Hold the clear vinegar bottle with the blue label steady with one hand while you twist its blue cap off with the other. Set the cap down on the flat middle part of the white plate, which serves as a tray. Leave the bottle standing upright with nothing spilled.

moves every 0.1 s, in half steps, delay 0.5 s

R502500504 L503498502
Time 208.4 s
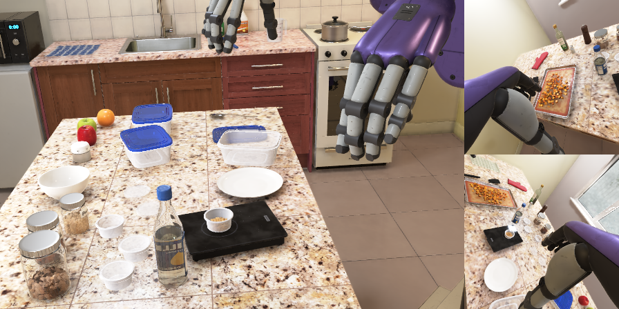C524 R507578623500600500430500429168t526482716i537682718m507683719r478684713l451681680e582518763 L562590473500600500570500572168t526519716i537318718m507317719r478316713l451319680e692547442

hold
Ri501500500m501500500r500482502l500496502
Ri503500500m502500500r501428488l503461511
R504498505i504500500m503500500r503399448l510407492
Rm503500500r504420408l513398442
Rr504466429l508441421
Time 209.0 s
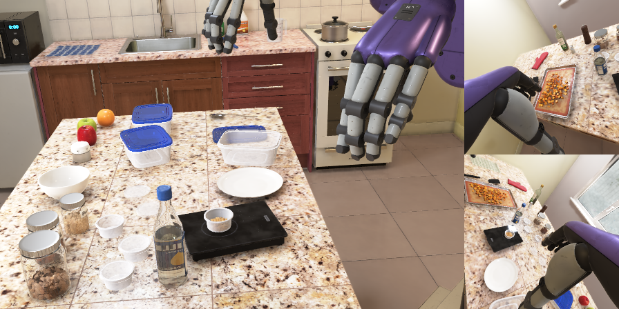C524 R507578623500600500430500428168t526481716i537682718m507683719r478684713l451681680e581519763 L562590473500600500570500572168t526519716i537318718m507317719r478316713l451319680e692547442

Rr501495469l501487443
Rl500501481
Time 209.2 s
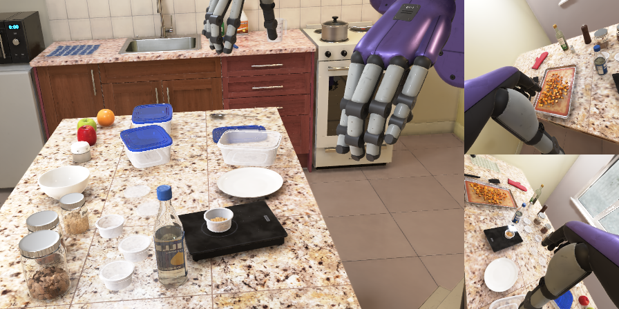C524 R507578623500600500430500428168t526482716i538682718m508683719r478668714l451676683e581518763 L562590473500600500570500572168t526519716i537318718m507317719r478316713l451319680e692547442

Rr500500496l501500496
Rl501500497
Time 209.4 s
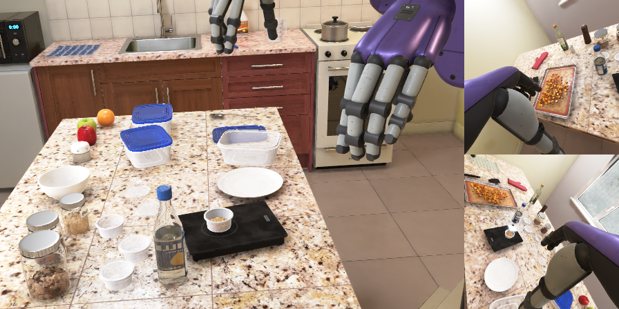C524 R508578623501600500430500429168t526481716i540682718m510683719r480585674l458601681e581518762 L562590473500600500570500572168t526519716i537318718m507317719r478316713l451319680e692547442

R501498505r500500496
R499500506r500500497l501501498
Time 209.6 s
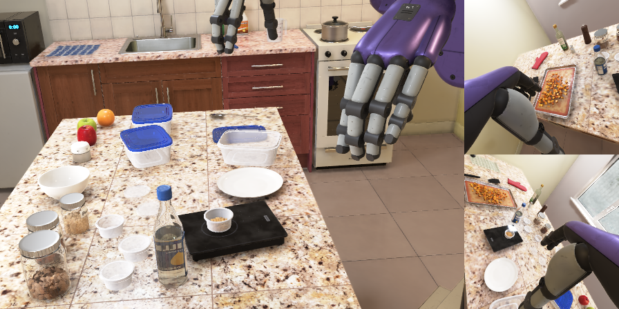C524 R508578623500600500430500429168t526481716i541682718m511683719r482569624l463566618e582518763 L562590473500600500570500572168t526519716i537318718m507317719r478316713l451319680e692547442

R496500507498502499500r500501497l501501498e459510480
R492502509l500501498e453518481
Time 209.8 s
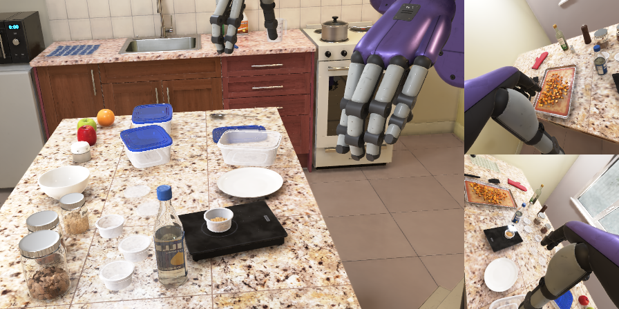C524 R508578623500600500430500429168t526481716i541682718m511683719r482569622l463566609e582518763 L562590473500600500570500572168t526519716i537318718m507317719r478316713l451319680e692547442

R488504512498504499500l500501499e450522482
R487506511e447526479
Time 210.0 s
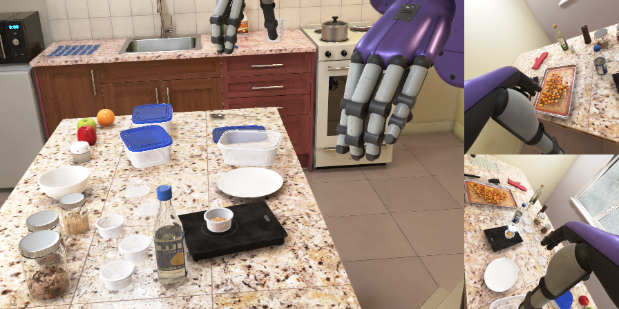C524 R508578623500600500430500428168t526481716i541682718m511683719r483569619l463567607e581518763 L562590473500600500570500572168t526519716i537318718m507317719r478316713l451319680e692547442

R487508511500504500500e444532480
R484510511500504500500e441538478
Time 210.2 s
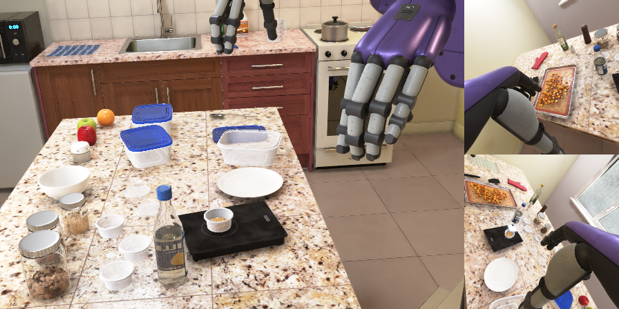C524 R507579623501600500430500429168t526481716i541682718m511683719r483569618l463567606e581519763 L562590473500600500570500572168t526519716i537318718m507317719r478316713l451319680e692547442

R480510509498504499500e436546478
R480512509499506497500e431550475
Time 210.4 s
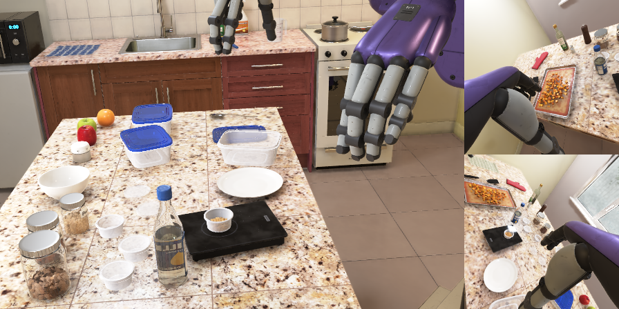C524 R506579624501600499429500429168t526481716i541682718m511683719r483570616l463568604e580521763 L562590473500600500570500572168t526519716i537318718m507317719r478316713l451319680e692547442

R480514506501506498500e425554469
R478516501500504500500e422564467
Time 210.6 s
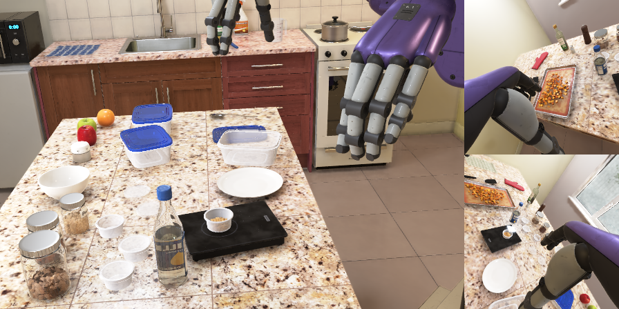C524 R504580625502600498428500430168t526481716i541682718m511683719r483570616l463568604e579524764 L562590473500600500570500572168t526519716i537318718m507317719r478316713l451319680e692547442

R477518500500504500500e418572462
R476518497501506498500e413580459
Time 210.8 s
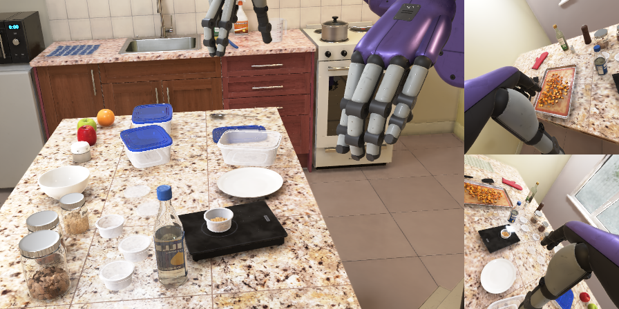C524 R502581625502600497427499432168t526481716i541682718m511683719r483570616l463568604e577528764 L562590472500600500570500572168t526519716i537318718m507317719r478316713l451319680e692547442

R476520493501506498500e410584452
R478518487500504500500e408586444
